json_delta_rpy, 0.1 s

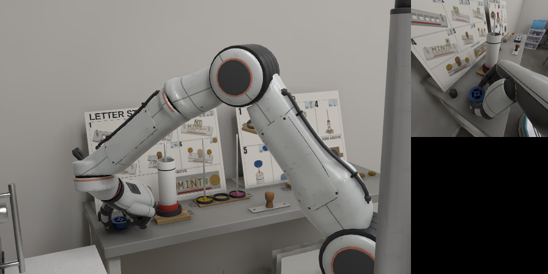R 727 23 23, 57 -9 -82, -14 -99 1, 30, tips 21 30 176, 21 102 178, 9 62 95, -14 58 85, -30 57 77. Camera -251 672 515, 69 -69 -23, -71 -70 -2

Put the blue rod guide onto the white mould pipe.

{"arm": {"position": {"x": -2.9, "y": -1.6, "z": 13.5}, "grip": 0.11}}
